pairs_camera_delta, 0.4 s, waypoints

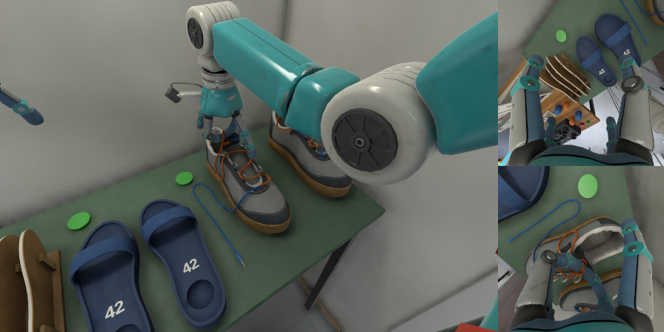R -54 -61 519, -1 71 71, 64 -54 55, 2, tips 0 -7 110, 76 0 122, 0 8 110, -81 0 120. L -309 -27 243, 0 71 70, 81 -41 42, 126, tips 0 73 123, 73 0 123, 0 -73 123, -73 0 123. Base. Head -36 44. Camera 463, 0 -71 -70

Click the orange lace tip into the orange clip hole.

R: position x=+1 y=-1 z=-1 rotation rx=-0.5 ry=+0.2 rz=-0.1 grip=-2 thumb thumb_x=+0 thumb_y=+17 thumb_z=-15 index index_x=+0 index_y=+0 index_z=+0 middle middle_x=+0 middle_y=-26 middle_z=-25 ring ring_x=+2 ring_y=+0 ring_z=+1 | L: position x=-1 y=-1 z=+2 rotation rx=-0.1 ry=+0.0 rz=+0.0
